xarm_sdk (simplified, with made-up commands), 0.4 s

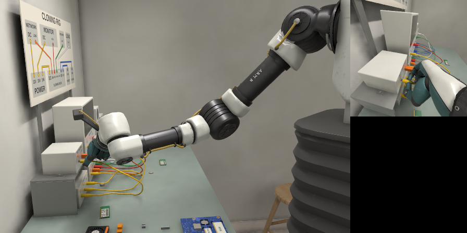R 407 -672 140, 36 -42 -83, -66 -75 9, 0, tips 16 36 106, 19 56 108, 6 45 63, -11 43 56, -22 42 51. Base. Camera 768 135 470, -67 -72 -21, -73 68 0
arm.set_servo_cartesian([406.7, -672.0, 139.6, 174.0, -33.0, -37.9])
arm.set_gripper_position(0)
arm.move_thumb(16.2, 35.8, 105.6)
arm.move_index(18.6, 55.6, 108.3)
arm.move_middle(6.4, 45.0, 63.4)
arm.move_ring(-10.6, 43.1, 56.4)
arm.move_little(-22.3, 41.5, 51.4)
base.move(0.0, 0.0, 0.0)

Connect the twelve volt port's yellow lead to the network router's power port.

arm.set_servo_cartesian([412.9, -676.5, 141.4, 173.9, -34.4, -41.1])
arm.move_thumb(21.7, 57.9, 90.7)
arm.move_index(23.8, 34.1, 91.4)
arm.move_middle(6.4, 45.0, 62.4)
arm.move_ring(-10.8, 43.3, 56.1)
arm.move_little(-21.8, 41.5, 51.6)
base.move(0.1, 0.0, 0.0)
